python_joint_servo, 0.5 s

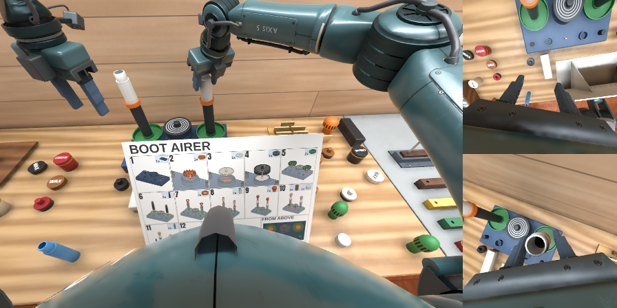R joints 101 6 -99 60 -86 62 22, 634 44 253, 39 27 -88, 56 -83 -1, 52. L joints 113 54 -98 97 -75 100 21, 460 282 301, 0 1 -100, -38 -93 0, 62. Torso joints 386. Base. Head -3 49. Camera 107 -5 531, 65 -4 -76, -6 -100 0
right.servo_j([1.763, 0.102, -1.728, 1.045, -1.509, 1.076, 0.378])
right.gripper.move(0.052)
left.servo_j([1.976, 0.950, -1.708, 1.701, -1.315, 1.738, 0.368])
left.gripper.move(0.062)
torso.move(0.386)
base.move(0.000, 0.000, 0.000)
head.move(-0.059, 0.860)

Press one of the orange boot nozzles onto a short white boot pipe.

right.servo_j([1.853, 0.094, -1.670, 0.992, -1.451, 1.183, 0.333])
right.gripper.move(0.070)
left.servo_j([1.976, 0.949, -1.708, 1.700, -1.315, 1.738, 0.368])
head.move(-0.060, 0.859)
